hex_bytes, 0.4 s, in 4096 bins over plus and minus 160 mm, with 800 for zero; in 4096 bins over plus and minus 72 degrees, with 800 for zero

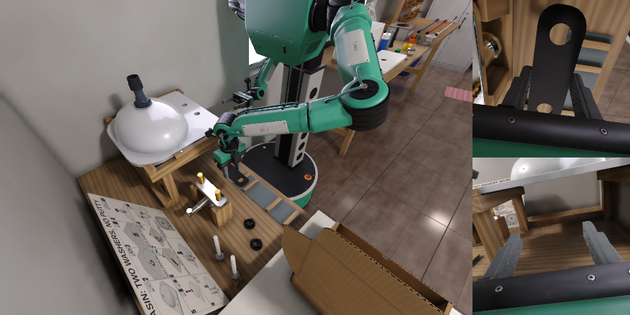R -59 603 999, -70 -12 -71, -71 1 70, 76. L -45 621 553, 1 100 -1, 76 0 65, 47. Base. Camera 751, -3 70 71, 100 5 0

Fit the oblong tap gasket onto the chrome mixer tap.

8027FF7FC8008008004F479641A5537FD8107F29D0800800800
